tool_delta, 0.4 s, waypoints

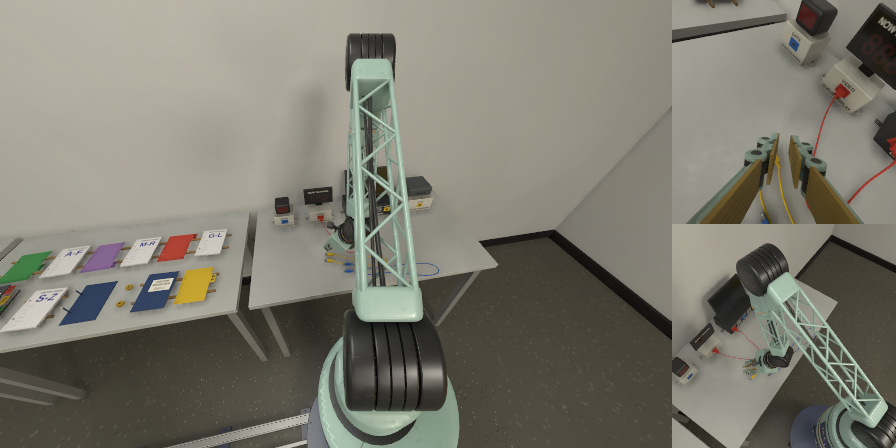R -33 830 726, -34 82 47, 60 -19 77, 19. Base. Camera 911, 0 69 73, 100 0 0

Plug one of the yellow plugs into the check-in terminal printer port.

R486498497523531462500 B500500500
